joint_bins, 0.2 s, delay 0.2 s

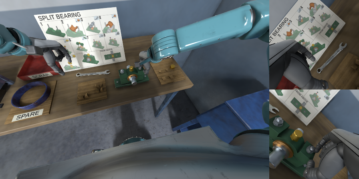R joints 117 40 -114 125 55 -69 92, 489 -131 95, 0 0 -100, 100 6 0, 14, tips 18 27 107, 17 68 109, 6 43 74. L joints 99 60 -75 124 69 -79 53, 497 216 180, 0 0 -100, -98 21 0, 40, tips 16 -9 124, 15 -84 126, 6 -43 74. Torso joints 260. Base. Camera 156 -14 449, 52 -11 -85, -20 -98 0

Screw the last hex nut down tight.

127 122 130 126 129 126 131 32 128 128 128 128 129 128 128 128 128 128 128 128 129 128 127 129 105 128 128 128 128 128 128 128 128 128 128 128 128 128
